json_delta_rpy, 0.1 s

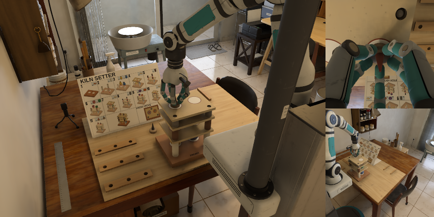R 433 193 283, -2 2 -100, 80 60 -1, 26, tips 0 -20 147, 20 -7 147, 13 17 147, -12 17 147, -20 -6 146. Base. Camera -383 560 860, 77 -29 -57, -38 -93 -4

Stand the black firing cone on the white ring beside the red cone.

{"arm": {"position": {"x": 5.8, "y": 1.6, "z": 14.0}, "rotation": {"roll": -0.1, "pitch": -0.2, "yaw": -1.2}, "grip": 0.21, "thumb": {"thumb_x": 0.0, "thumb_y": -1.1, "thumb_z": 0.1}, "index": {"index_x": 1.0, "index_y": -0.5, "index_z": 0.0}, "middle": {"middle_x": 0.5, "middle_y": 1.0, "middle_z": 0.0}, "little": {"little_x": -1.0, "little_y": -0.5, "little_z": 0.0}}}
